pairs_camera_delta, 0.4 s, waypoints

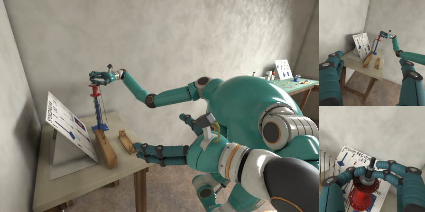R -386 -150 898, -57 29 -77, -77 -53 36, 15, tips 0 -20 129, 12 16 130, -12 8 131. L 14 63 370, -68 -18 71, 70 -44 56, 126, tips 0 75 145, 12 -74 147, -12 -74 147. Base. Camera 525, 2 -93 -37

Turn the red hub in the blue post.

R: position x=+0 y=+0 z=+0 grip=-15 thumb thumb_x=+0 thumb_y=+10 thumb_z=-4 index index_x=+0 index_y=-7 index_z=-3 middle middle_x=+0 middle_y=-7 middle_z=-4 | base forward=+0 left=+0 turn_left=+0.0
